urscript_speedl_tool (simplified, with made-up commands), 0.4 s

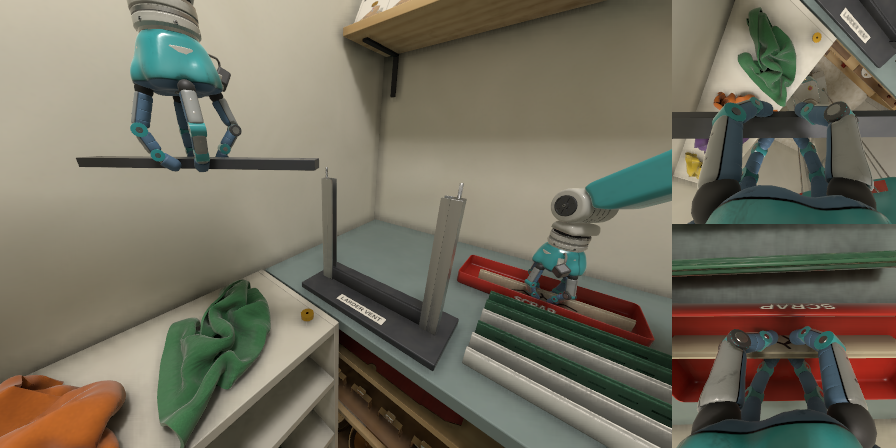R 478 336 422, -1 100 2, -2 -2 100, 20, tips 0 -18 123, 18 0 123, 0 15 123, -15 0 123. L -177 27 297, 1 100 1, 79 -1 61, 37, tips 0 25 122, 25 0 122, 0 -25 122, -24 0 122. Base. Head -12 21. Camera 364, 0 36 93, 100 0 0

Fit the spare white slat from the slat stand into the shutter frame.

right: speedl(in_tool([0.001, 0.001, -0.079, 0.00, 0.00, 0.00]), a=5)
right: rq_move(197)
right: set_thumb([0.000, 0.000, 0.000])
right: set_index([0.000, 0.000, 0.000])
right: set_middle([0.000, 0.005, 0.000])
right: set_ring([-0.004, 0.000, 0.000])
left: speedl(in_tool([0.000, 0.000, 0.000, 0.00, 0.00, 0.00]), a=5)
left: rq_move(211)
left: set_thumb([0.000, 0.000, 0.000])
left: set_index([0.000, 0.000, 0.000])
left: set_middle([0.000, 0.000, 0.000])
left: set_ring([0.000, 0.000, 0.000])
set_base([0.000, 0.000, 0.000])
set_head([0.00, 0.00])
